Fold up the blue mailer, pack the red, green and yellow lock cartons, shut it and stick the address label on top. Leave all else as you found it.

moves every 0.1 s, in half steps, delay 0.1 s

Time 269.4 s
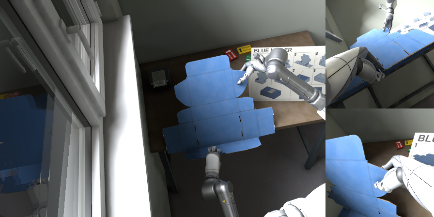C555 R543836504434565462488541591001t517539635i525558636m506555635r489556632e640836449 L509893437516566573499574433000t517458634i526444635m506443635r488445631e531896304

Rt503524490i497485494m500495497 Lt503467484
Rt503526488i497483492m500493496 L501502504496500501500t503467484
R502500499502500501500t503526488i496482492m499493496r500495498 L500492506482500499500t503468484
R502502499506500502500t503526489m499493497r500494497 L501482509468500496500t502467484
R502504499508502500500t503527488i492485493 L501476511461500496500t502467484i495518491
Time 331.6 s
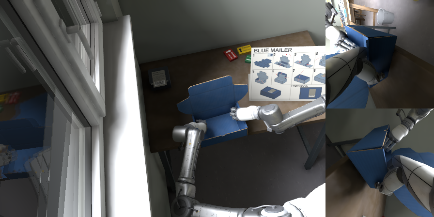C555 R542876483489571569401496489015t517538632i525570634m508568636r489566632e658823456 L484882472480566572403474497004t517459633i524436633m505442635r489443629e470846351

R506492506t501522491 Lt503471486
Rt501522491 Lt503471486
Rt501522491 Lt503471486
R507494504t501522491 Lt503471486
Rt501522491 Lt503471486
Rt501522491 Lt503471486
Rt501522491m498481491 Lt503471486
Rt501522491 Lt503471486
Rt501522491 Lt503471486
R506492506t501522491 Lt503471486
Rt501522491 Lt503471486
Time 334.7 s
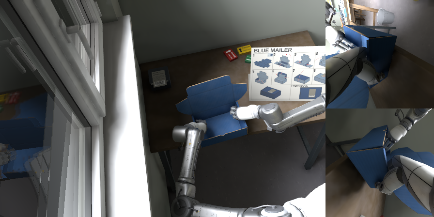C555 R542874483490571570401497489010t517540632i525566634m505566636r489566632e658821456 L484882472480566572403474496004t517459633i524436633m505442635r489443629e470846351

Rt501523490i499492497 Lt503470486
Rt501523490 Lt503470486
R505496504t501523490m498480490 Lt503470486
R505504504501502496500t501523490 Lt503470486
R505514504502502486500t501523490e478478504 Lt503470486
R503520505503502482500t501523490e470476503 Lt503471486
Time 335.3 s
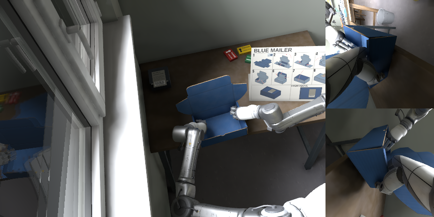C555 R542875483491571570401498489010t517540632i525566634m505566635r489566632e658821456 L484882472480566572403474496004t517459633i524436633m505442635r489443629e470846351

R501522504504502480500t501523490e464480501 Lt503471486
R501522502503502482500t501524490m501482491e466486500 Lt503471486
R499518502503502484500t501524489r500498500 Lt503471487
R499516502502500488500t501525489 Lt503471487
R499516502502500488500t501526489 Lt503471487
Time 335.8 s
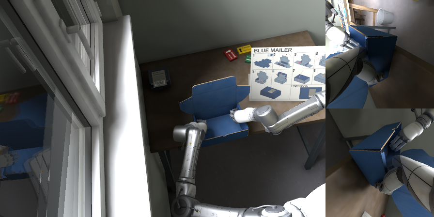C555 R543880484502569572402514489010t517538633i524566634m506563634r489561630e650816457 L485882472480566572404474497004t517459633i524436633m505441635r489443629e470846351

R500522500502500488500t501526488r500497499 Lt503471486
R502524501499502489500t501527488i500493498m500484492 Lt503471486
R501522502499502491500t503528488i499489496m500489497 Lt503471486
R503522503t503528488 Lt503471486
Rt503529488 Lt503471486
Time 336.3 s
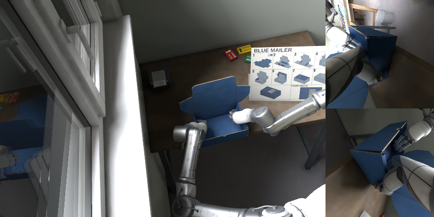C555 R542881483507567574403521490011t516536633i524564633m506562634r489558630e645814456 L485882472479566572404474497004t517459633i524436634m505441635r489443629e471846352

Rt503529487 Lt503471486
Rt503528488 Lt503471486
Rt503528488 Lt503471486
Rt503528488 Lt503471486
Rt503528488 Lt503471486
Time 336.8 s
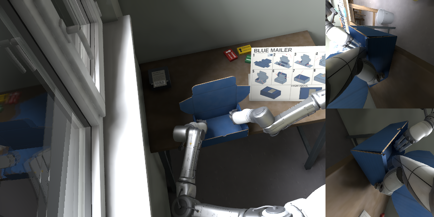C555 R542881483508567574403522490010t516536633i523564633m506562635r489558630e645814456 L485882472479566572404474497004t517459633i524436634m505441635r489443629e471846352

R503512503t503528488 L497514497t503471486
R503506503t503528488 L497508497t503471486
R503500511498498501500t503528488 L498504501t503471486
R500496519498496506500t503528488i499491497m500490496r500499500 L498502508498496499500t503471486
R502494534498494508500t502527489i499490497m500489496 L503502518500494500500t503471486
